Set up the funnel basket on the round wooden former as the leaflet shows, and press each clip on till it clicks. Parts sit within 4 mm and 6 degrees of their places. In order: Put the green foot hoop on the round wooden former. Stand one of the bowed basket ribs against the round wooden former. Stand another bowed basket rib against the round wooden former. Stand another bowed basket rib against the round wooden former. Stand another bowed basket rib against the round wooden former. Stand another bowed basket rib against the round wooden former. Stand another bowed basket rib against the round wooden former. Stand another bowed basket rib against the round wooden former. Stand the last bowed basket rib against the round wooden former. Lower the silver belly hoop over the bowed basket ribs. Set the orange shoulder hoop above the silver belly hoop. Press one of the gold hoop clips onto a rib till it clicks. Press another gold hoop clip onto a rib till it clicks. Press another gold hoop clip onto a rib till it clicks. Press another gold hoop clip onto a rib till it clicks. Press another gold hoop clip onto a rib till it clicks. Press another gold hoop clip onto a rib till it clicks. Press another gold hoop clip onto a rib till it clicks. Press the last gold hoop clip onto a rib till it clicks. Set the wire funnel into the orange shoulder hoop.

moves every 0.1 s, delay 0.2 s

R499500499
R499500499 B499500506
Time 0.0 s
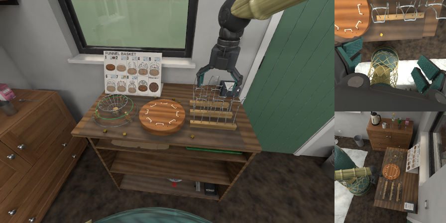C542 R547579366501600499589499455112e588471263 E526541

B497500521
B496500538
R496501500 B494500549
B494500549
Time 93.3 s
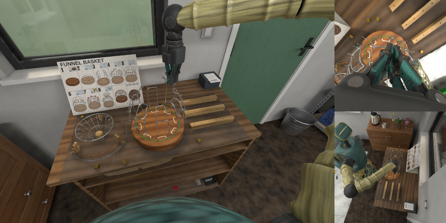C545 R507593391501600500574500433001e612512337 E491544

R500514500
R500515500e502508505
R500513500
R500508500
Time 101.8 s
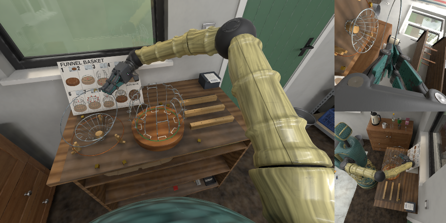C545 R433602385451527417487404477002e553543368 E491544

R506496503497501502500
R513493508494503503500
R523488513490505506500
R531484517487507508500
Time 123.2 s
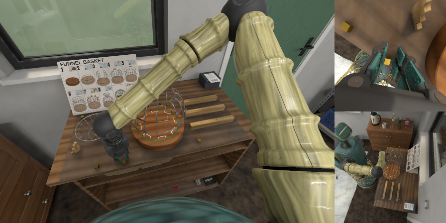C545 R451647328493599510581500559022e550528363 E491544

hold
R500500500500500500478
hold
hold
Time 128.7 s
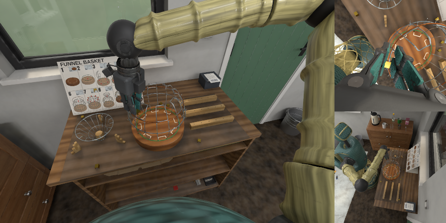C545 R469592347490599507554500584014e594515349 E491544

R498512500
R498513501
R499508501
Re500505503
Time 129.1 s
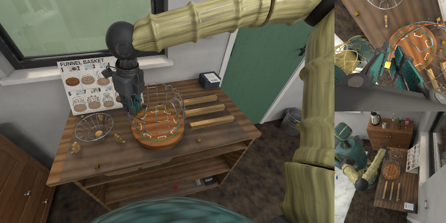C545 R469594347490599507554500584014e593515349 E491544

hold
hold
R501506502
R503512504
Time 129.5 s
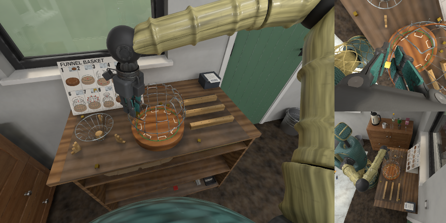C545 R468596347490599507555500584014e593516350 E491544

R503515505
R502515504
R501515502
R500515500500500500500e498509506
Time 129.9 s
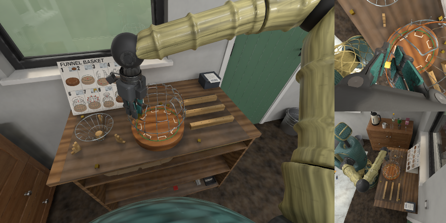C545 R469601349490599506554500584014e593518351 E491544

R499514500
R499513500
R500511500
hold
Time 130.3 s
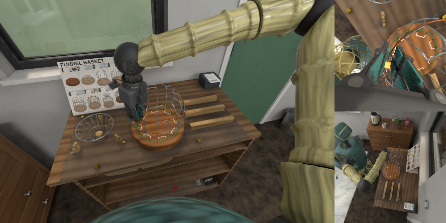C545 R469606349490599506555500584014e592521353 E491544

hold
R501512501
R500513501
R500512501
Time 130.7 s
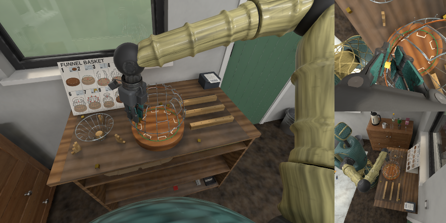C545 R469606349490599506555501584015e592521353 E491544

hold
hold
R501503501
R501498501
R500497501
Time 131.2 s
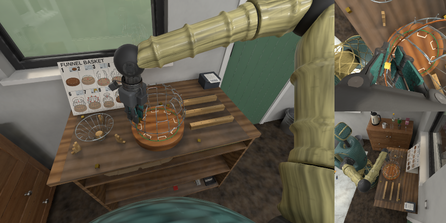C545 R469607349490599506554501584015e592521354 E491544

R500497500
hold
hold
R500502500
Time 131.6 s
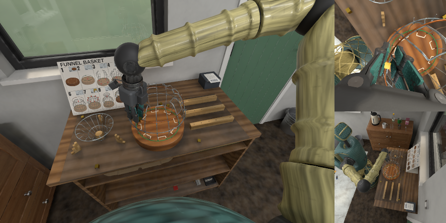C545 R469606349489599506554501584015e593521353 E491544

R500504500500500500510
R500503500500500500504
R500499500e500503501
R500491499e502500499
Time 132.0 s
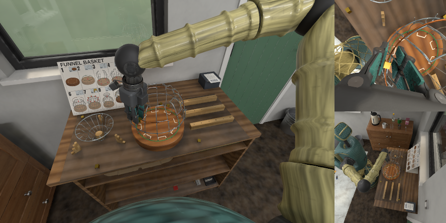C545 R470607349489599506555501584025e593521353 E491544

R501484498e503494495
R499478493e501489493
R496477488e497488494
R490482488500502500500e490488496
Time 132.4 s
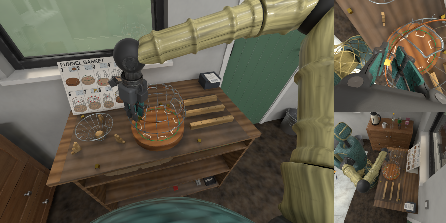C545 R470602348489599506555501584019e593520352 E491544

R484488490500504500503e482488498
R475496493500508499500e471488502
R467504494499512499500e461489504
R466517491499514500500e457491504
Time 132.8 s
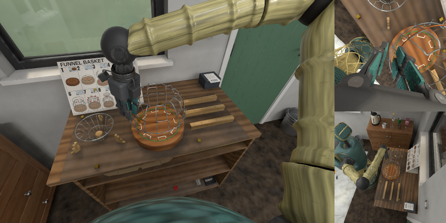C545 R465595344490599507558500581022e590515350 E491544

R470528487500515500500e457494504
R473535483501517500500e455496505
R472539481500518501500e452498504
R471540481500517501500e450500502
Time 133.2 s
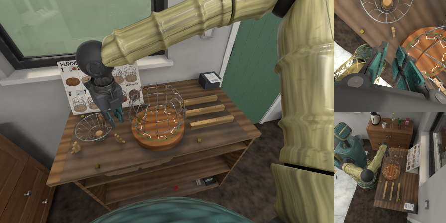C545 R451603340493599508574500567022e572510352 E491544

R472540481500517500500e448502501
R473540480500518500500e447504500
R473539480500517501500e447506498
R474537482500516501500e450508497
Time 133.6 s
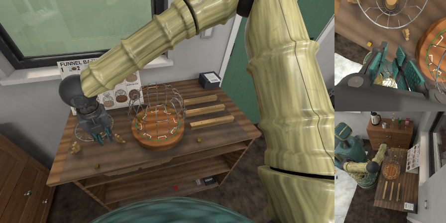C545 R439621331495599510589500545022e549510353 E491544

R476533484500515501500e455509497
R483525488500511500500e467508497
R489516492500507501500e480506498
R495507496
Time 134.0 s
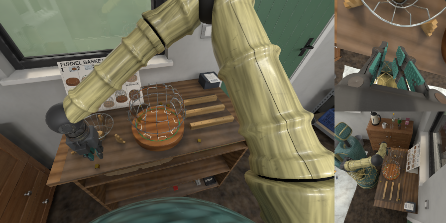C545 R428636324498599511597500523022e527514352 E491544

R499502499
R501500500500500500500
hold
R500500500
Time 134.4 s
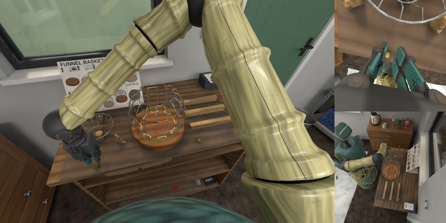C545 R426639323497599511598500519022e522515352 E491544

hold
R499503500
R498508501
R497514503501499500500
R497518503e491511503
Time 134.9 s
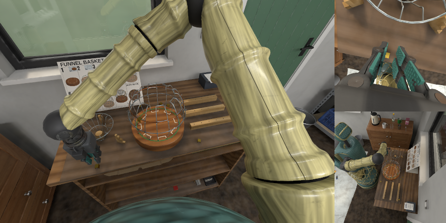C545 R426640323498599511598500519022e521515352 E491544

R498518503
R500515503
R500510501
hold
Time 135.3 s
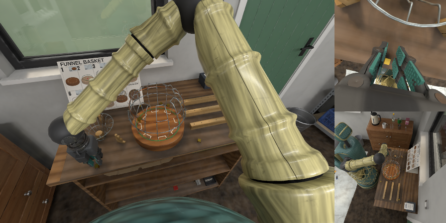C545 R425647324498599512598500520022e518519353 E491544

hold
R500500500500500500478
hold
hold
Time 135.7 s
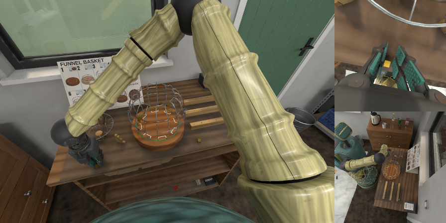C545 R425649324498599512598500520022e517520353 E491544

hold
R500498500
R500491500
R501481501e510492499
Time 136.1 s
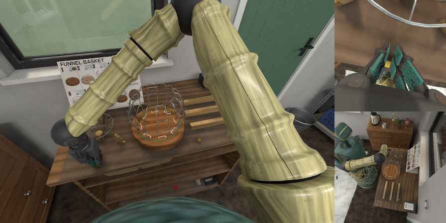C545 R425649324498599512598500520014e517520353 E491544

R505469504e520487499
R512461509e530482498
R519458514e539481498
R525459518e544482498
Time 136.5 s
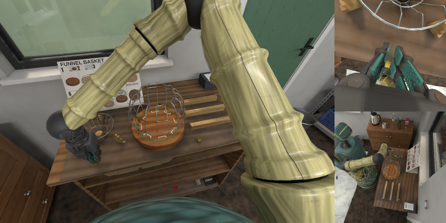C545 R427639326497599512598500520014e522516352 E491544

R527460520e546484498
R527460520e547486497
R528461520e546487495
R528461521e545489493
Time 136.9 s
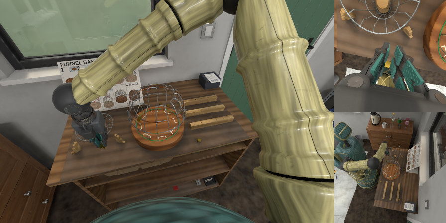C545 R437621333497599512598501520014e540508351 E491544

R527461524500499499500e544491493
R525463527e541495494
R522470534e535499496
R518478541e528504499
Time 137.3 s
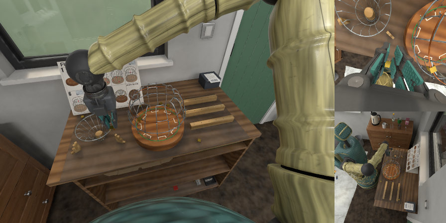C545 R449604343497599512598500521014e560504348 E491544

R511487545e518508503
R506494544e510510506
R503498535
R501500522501500500500
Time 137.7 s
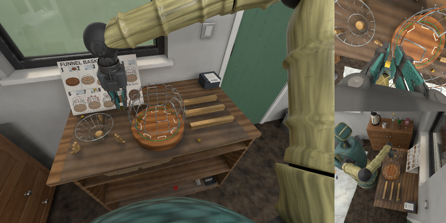C545 R456596361498599511598500521014e573505348 E491544

R500501510
R500500503
hold
hold
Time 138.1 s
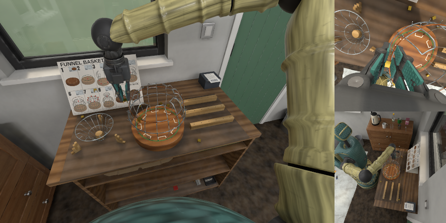C545 R457596369498599512598500521014e574508350 E491544

R503505499
R506510500
R507514501e506508504
R506515501e505509505
R503515501
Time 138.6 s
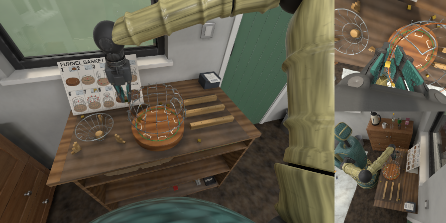C545 R458598369498599512598500521014e575508350 E491544

R500514501
R499513500
R500512500
R501510501
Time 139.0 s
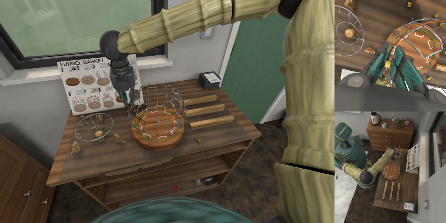C545 R460604370498599512598500521014e576511352 E491544

hold
hold
hold
R501503500e501502501
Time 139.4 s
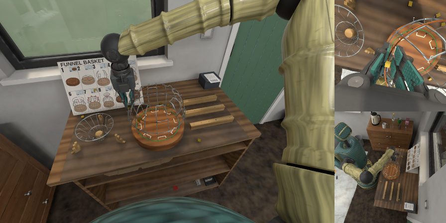C545 R459605370497599511598500521014e575512352 E491544

R501497501
R500496501
hold
hold
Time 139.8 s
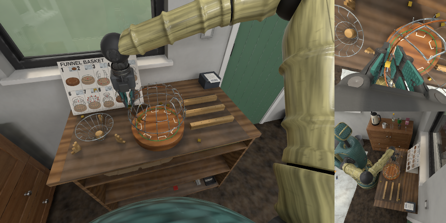C545 R460605370497599512598500521014e576512352 E491544

hold
R500500500
R500501500
R500503499500500500510
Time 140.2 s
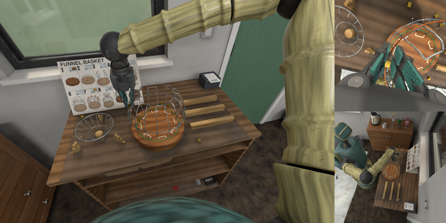C545 R460604370498599512598500521014e576511352 E491544

R500503499500500500505
R500501500
hold
R500498500
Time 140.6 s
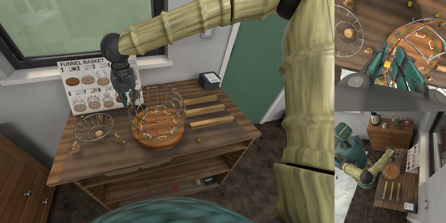C545 R460605370497599512598500521021e576511352 E491544

R499492499
R498484497e502495497
R492479495e497493496
R485478495500500500503e489492496
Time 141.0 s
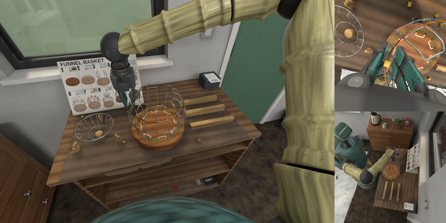C545 R460604370497599512598500521019e576511351 E491544

R478485500499500500500e481496500
R472492507498499500500e475501505
R465499514497498499500e465508510
R458504518497497499500e457514513
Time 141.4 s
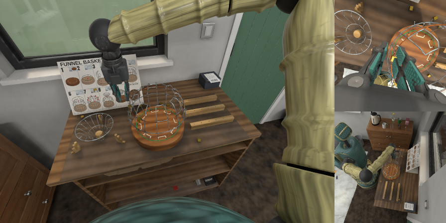C545 R454595369497599512598500521022e572508350 E491544

R454513518496497499500e453519514
R454521515496497499500e453523513
R457528512497497500500e454526512
R459532509497497500500e456528511
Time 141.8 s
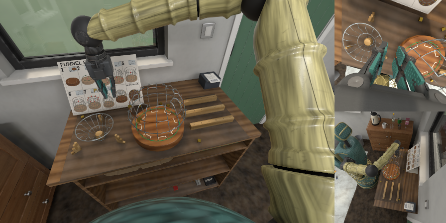C545 R437597375499600506597500524022e554514355 E491544

R460534508497497499500e456529509
R460535508497497499500e456531507
R459535508497497500500e456532505
R460534508496497500500e456534503
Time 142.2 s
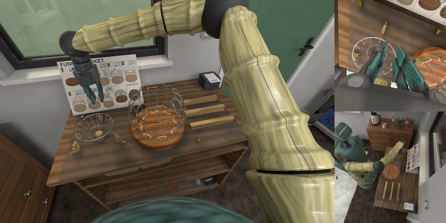C545 R419610380501600500596500529022e534526360 E491544

R460534508497498499500e455534499
R461535508497498499500e455537497
R462533508497497499500e457537494
R466529508498497500500e460535493
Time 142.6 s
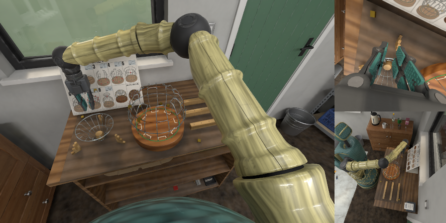C545 R401625384503600493595500532022e514540361 E491544

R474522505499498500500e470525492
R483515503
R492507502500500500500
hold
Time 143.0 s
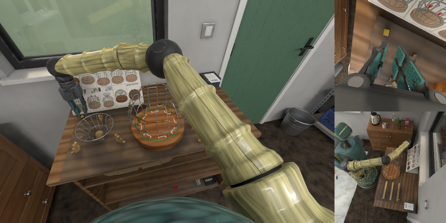C545 R387637387504599489593500536022e498555358 E491544

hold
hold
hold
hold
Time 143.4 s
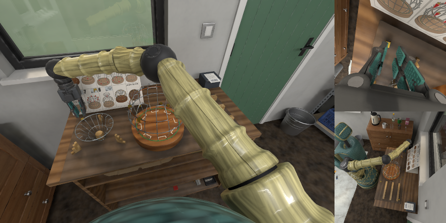C545 R385639387505599488593500536022e495557358 E491544

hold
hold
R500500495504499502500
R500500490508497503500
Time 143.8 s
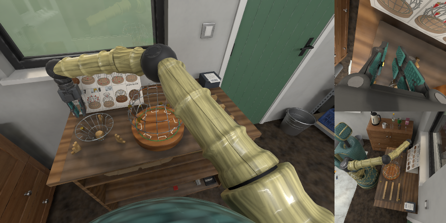C545 R385639387504599488593500536022e495557358 E491544

R501499486511496504500
R501499483513496506500
R500499485511497506500e512478500
R500499489507497504500e508487500
